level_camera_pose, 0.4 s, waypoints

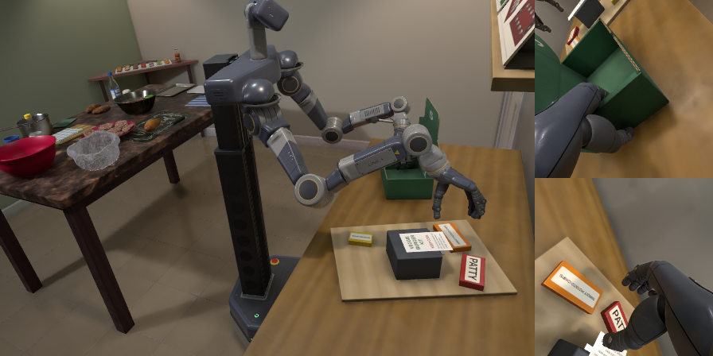R 434 620 830, -5 96 -27, 100 5 2, 77, tips 15 1 124, 21 92 125, 4 92 125, -12 93 121, -27 92 108. L 447 735 1335, 4 100 -5, 21 4 98, 6, tips 16 -41 124, 21 -62 125, 4 -62 125, -13 -62 121, -28 -63 109. Base. Camera 752, -5 48 87, 99 11 0
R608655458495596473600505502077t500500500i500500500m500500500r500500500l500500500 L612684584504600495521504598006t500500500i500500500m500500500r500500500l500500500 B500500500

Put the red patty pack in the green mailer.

R612661442489595470596502473077l499502499 L612685584504600496521503598000t500496499i500502500m500502500r500501500
